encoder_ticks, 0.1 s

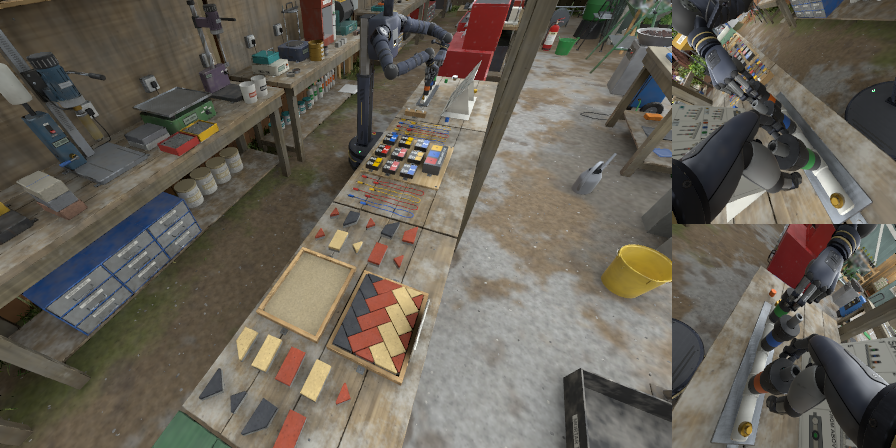R joints 52 50 -58 117 82 -67 -21, 439 -113 160, 0 -1 -100, 21 98 -1, 60, tips 15 9 124, 24 85 126, 6 84 126, -10 41 61, -21 40 56. L joints 69 49 -78 108 101 -64 -46, 440 109 159, 0 1 -100, 14 99 1, 61, tips 15 -9 124, 24 -85 126, 6 -85 125, -9 -41 61, -21 -40 56. Torso joints 733. Base. Camera 864 -2420 959, -34 60 -72, 89 45 -5
2639,2613,1389,3377,2977,1282,1809,60,15,9,124,24,85,126,6,84,126,-10,41,61,-21,40,56,2836,2603,1164,3280,3200,1322,1528,61,15,-9,124,24,-85,126,6,-85,125,-9,-41,61,-21,-40,56,733,0,0,2048

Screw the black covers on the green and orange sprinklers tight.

2673,2564,1381,3274,3131,1186,1507,60,15,8,124,24,85,126,6,85,126,-10,41,63,-21,40,58,2831,2659,1144,3382,3022,1436,1864,61,15,-9,124,24,-85,126,6,-85,125,-9,-41,63,-21,-40,59,733,0,0,2048
